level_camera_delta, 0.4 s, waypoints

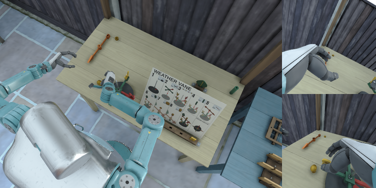R -228 1134 519, -47 83 29, 49 -3 87, 38, tips 15 20 124, 24 73 125, 6 73 126. L -420 1115 633, 93 37 -1, -1 0 -100, 56, tips 15 -11 124, 21 -82 126, 4 -83 125. Base. Camera 1266, -1 94 35, 100 1 0

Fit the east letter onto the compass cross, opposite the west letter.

R520440490500500500504t500499500i500502500m500502500 L500501501500500500501t500500500i500499500m500500500 B500500500
